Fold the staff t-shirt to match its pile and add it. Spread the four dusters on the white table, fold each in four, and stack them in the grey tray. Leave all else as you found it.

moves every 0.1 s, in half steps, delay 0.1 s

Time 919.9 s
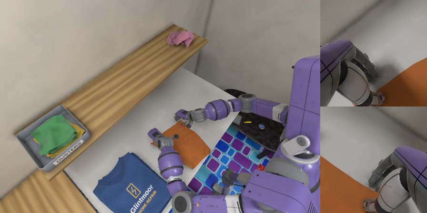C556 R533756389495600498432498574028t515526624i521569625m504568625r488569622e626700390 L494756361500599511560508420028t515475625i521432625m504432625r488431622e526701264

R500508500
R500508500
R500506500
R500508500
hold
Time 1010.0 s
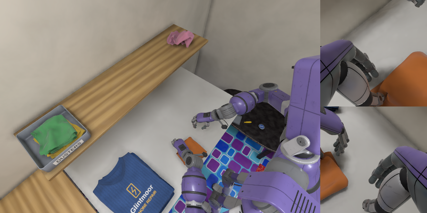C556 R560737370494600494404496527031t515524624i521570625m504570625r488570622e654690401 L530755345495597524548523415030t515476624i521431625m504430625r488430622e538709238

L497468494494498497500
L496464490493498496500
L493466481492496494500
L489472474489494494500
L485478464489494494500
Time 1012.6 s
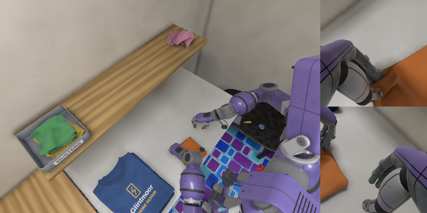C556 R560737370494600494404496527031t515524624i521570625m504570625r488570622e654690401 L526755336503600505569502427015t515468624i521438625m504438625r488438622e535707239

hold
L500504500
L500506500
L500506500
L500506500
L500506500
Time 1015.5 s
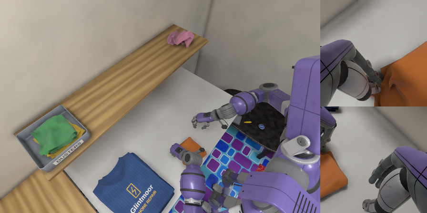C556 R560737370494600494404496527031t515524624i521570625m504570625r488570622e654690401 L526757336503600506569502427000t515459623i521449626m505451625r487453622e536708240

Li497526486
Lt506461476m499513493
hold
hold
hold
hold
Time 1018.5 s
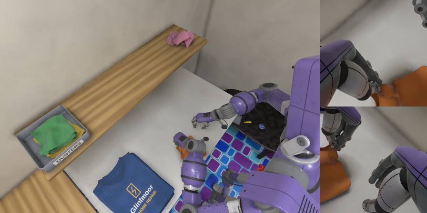C556 R560737370494600494404496527031t515524624i521570625m504570625r488570622e654690401 L531746348502600504563502422000t515458623i521449626m503452625r487453622e534709252

L496530490
L496528490500502500500e499496484
L499524490500502500500e499496487
L496516493
L499510496500502500500
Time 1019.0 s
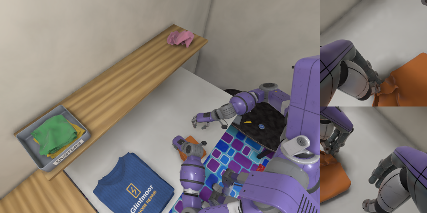C556 R560737370494600494404496527031t515524624i521570625m504570625r488570622e654690401 L530753346503600504561501421000t515458623i521449626m503452625r487453622e534709249

hold
hold
Lt506462477i497526486
L500498500t504473486i498516492m501504496r499494500
Lt502499498i500494500m500488500r500486501
Lt500518501i500481500m501481501r500478500
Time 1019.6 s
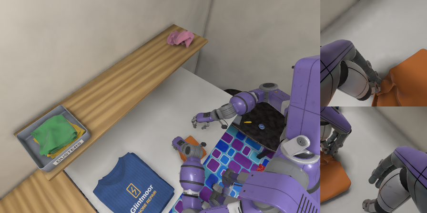C556 R560737370494600494404496527031t515524624i521570625m504570625r488570622e654690401 L530754345503600504561501420000t515458623i522448626m503450625r487450622e534709248

L500496500t500522501i499480499m501484500r500484500
Lt500521502i499483499m501485500r501491499
L497496500t500509500i500493499m500492500r500494499
L497496500t500502500i500499500
L497494500t500499500r500497500
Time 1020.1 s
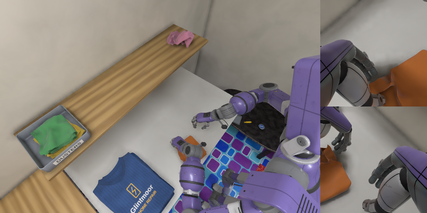C556 R560737370494600494404496527031t515524624i521570625m504570625r488570622e654690401 L529753345503600504561501420037t515479624i521427625m504428625r487430621e534709248

L500492500
L499490499m500501500
L497488500
L497484500
L497480500
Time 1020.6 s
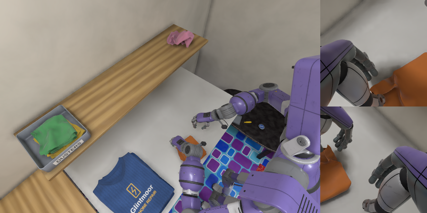C556 R560737370494600494404496527031t515524624i521570625m504570625r488570622e654690401 L529751345503600504561501420035t515478624i521428625m504428625r488428622e533708248

L496478498
L496480498
L497486500
hold
hold
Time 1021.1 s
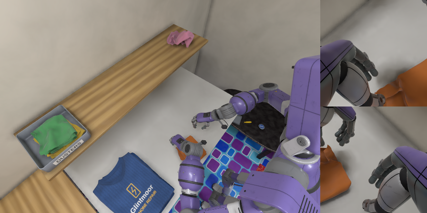C556 R560737370494600494404496527031t515524624i521570625m504570625r488570622e654690401 L528746345503600504561501420035t515478624i521428625m504429625r488428622e532706248

hold
R489506491499506499500t500498500i500502500m500502500r500503500 L501500501500504497500
R478514480496512498500 L503500503502510496500
R464522468494518497500 L504502504500516494500
R457526464494524497500 L507504504502520493500
R457528464493526498500 L508504506500522492500
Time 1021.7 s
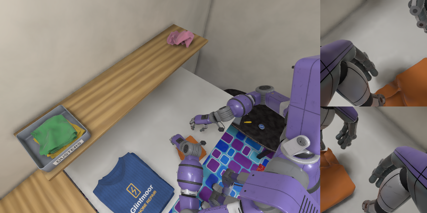C556 R556739367495600492406498534034t515522624i521572625m504571625r488572622e649694399 L529746345506600504556500417035t515478624i521428625m504429625r488428622e531705248

R464528468493526498500 L504504504500522492500
R472528477493526498500 L504506504500522492500
R479528484493526498500 L503508503502520490500
R489530491494520500500 L501512501502516493500
R496528496497510500500e496510490 L500516500500510497500
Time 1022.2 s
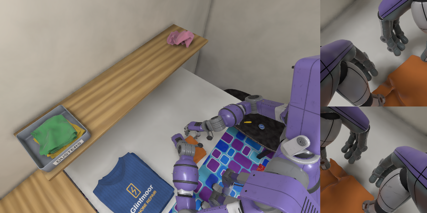C556 R548747359495599486417503555034t515522624i521572625m504571625r488572622e637705390 L531748346514599503538497408035t515478624i521428625m504429625r488428622e529702247

R501530499 L501522499
R500526500500502500500 L503526500
R501522499 L501526499
R500516500 L500522500
R501510501
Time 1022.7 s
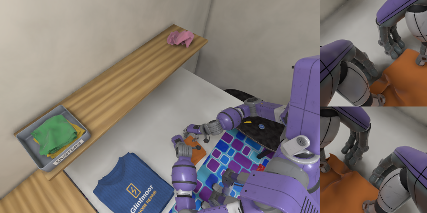C556 R547754358494599485420504559034t515522624i521572625m504571625r488573622e637707387 L531753346516599502534496406035t515478624i521428625m504429625r488428622e529703247

hold
hold
hold
hold
R500502500 L500504500
R499504499 L500506500
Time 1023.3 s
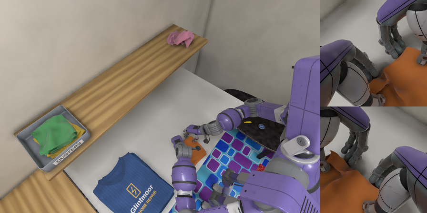C556 R547755359494599485420504559034t515522624i521572625m504571625r488573622e637707387 L531755346516599502534496406035t515478624i521428625m504429625r488428622e530704247

R499508499 L503508500
R499508499 L503508500
R500508500 L503510500
R500508500 L500508500
R500508500 L500508500
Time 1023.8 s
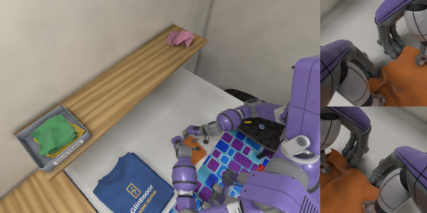C556 R547757358494599485420504559034t515522624i521572625m504571625r488573622e637708387 L531757346516599502534496406035t515478624i521428625m504429625r488428622e531705247

R500508497 L501510499m500499500
R500508497 L501510499
Rm499501501
Lm500499501
Rm500502501 Lt500497500i500501500r500504500
R501508499 L501508499t501493499i500503500m500501501r500505500
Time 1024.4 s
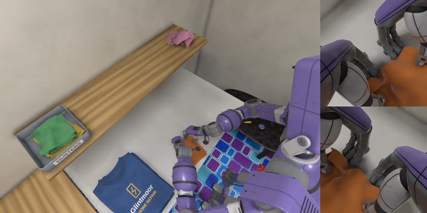C556 R547757358493599486420503559034t515522624i521572625m504571624r488572622e637708386 L531757346515599502534497406035t515479624i521428625m504429624r488428622e531705248

Lt501489498i500505499m500502500
Rm500502502
Rm500503502 Lt500496500i500502500r500502500
Rr500501500 Lt500501501
Li500499501m500501501r500502500
Lt500502501m500501501r500502500
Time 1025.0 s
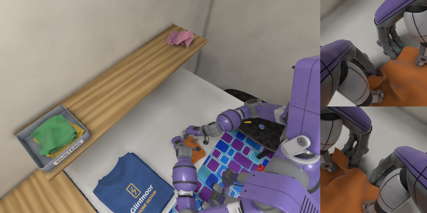C556 R547757358493599486420503559034t515522624i521572625m504571625r488572622e637708386 L531757347515599502534497406023t516470623i521432625m504430624r488434622e531705247

Rt500504500i500496500m500497501r500495500 Lt500493498i500505499m500504500r500502500
Lt502478492i500515496m500509498r500502500
Rt500504500i500496500m500496501r500495500 Lt504464483i499523492m500513496
Rt500504500i500496500m500496500r500495500 Lt504469484i499520492m500512496r500502500
R503508497t500504500i500496500m500496500r500495500 L500508497i499517493m500509497r500504500
Rt500504500i500496500m500496500r500495500 Lt504477487i499519492m500507498r500505500
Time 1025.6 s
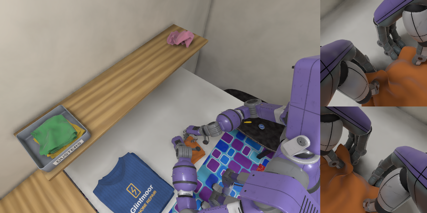C556 R547757358493599486420503559027t515526624i521567625m504568625r488567622e637708386 L531757347515599502534497406000t516454618i520440623m504441622r488436621e531705247

Rt500504500i500496500m500496501r500495500 Lt504477487i500520492
Rt500505500i500496500m500497501r500495500 L501508499t504476486i500522491m501507498r500504501
Rt500505500i500495500m500496501r500495500 Lt504476486i500523491m501508498
Rt500505500i500495500m500496500r500495500 L502510496t504476486i497523490r500503501
Rt500506500i500495500m500495500r500495500 Li499524490m500508497r500503500
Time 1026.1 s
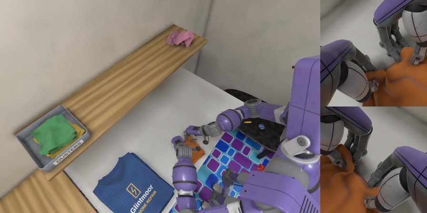C556 R547757358493599486419503559016t515531625i521561625m504563625r488559622e637708386 L531758347515599503534497406000t515451618i521440624m504444622r488442621e531705248

Rt500506500i500495500m500495500r500494500 Lt505475485i499525489m501509497r500503500
Rt500507499i500494500r500494500 L502510496r500503500
R501510499t500505499i500494500m500495500r500494500 Lt506474484i500526488
Rt499503499i500493499m500495500r500495499 Lm500510496r500502500
R501508499i500492498m500495500
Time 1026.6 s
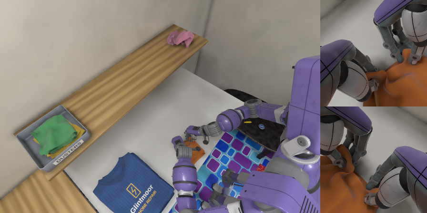C556 R547757358493599486419503559008t516534625i521555626m504558625r488550622e637708386 L531758347515599503534497406000t516451619i522440625m505445623r488446621e531705248

R504508499m500495500 L502508496i499526488
Rm500494499r500499500
Rm500494500 Lt506473484
Rm500494500 L500510497r500501500
Rt500506499i499499500m500499500 Li498527488
